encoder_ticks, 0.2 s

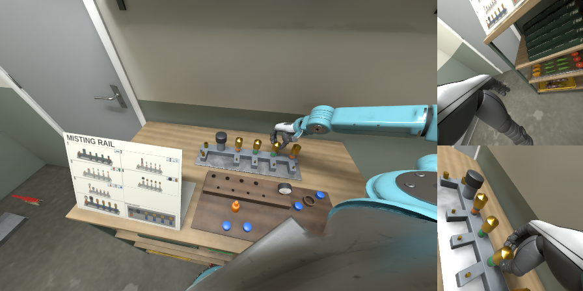R joints 64 99 -85 115 56 -35 45, 387 -498 970, 0 0 -100, 99 -16 0, 25, tips 14 27 124, 24 67 125, 6 67 125. L joints -59 35 12 113 22 -15 15, 150 400 754, 0 0 -100, -100 0 0, 96, tips 15 12 123, 21 -106 124, 4 -106 125. Torso joints 373. Base. Head -30 46. Camera 117 -40 1431, 61 -35 -71, -50 -87 0
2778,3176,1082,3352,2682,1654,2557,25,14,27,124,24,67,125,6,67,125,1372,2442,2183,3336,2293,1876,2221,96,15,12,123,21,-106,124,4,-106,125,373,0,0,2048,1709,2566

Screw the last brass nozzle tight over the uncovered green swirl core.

2795,3148,1075,3403,2529,1488,2872,11,17,48,118,22,56,122,6,57,122,1372,2443,2183,3336,2293,1876,2221,96,15,12,123,21,-106,124,4,-106,125,373,0,0,2048,1709,2566
